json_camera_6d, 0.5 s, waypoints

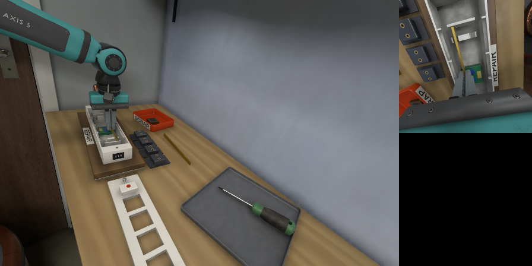R -315 -24 637, -19 87 45, -80 13 -58, 3. Camera 389, 19 -87 -45
{"arm": {"position": [-0.315, -0.024, 0.637], "rotation": [0.566, 0.473, -0.675, -0.803, 0.130, -0.582], "gripper": 0.003}}

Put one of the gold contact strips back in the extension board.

{"arm": {"position": [-0.315, -0.024, 0.636], "rotation": [0.566, 0.474, -0.675, -0.802, 0.127, -0.583], "gripper": 0.018}}
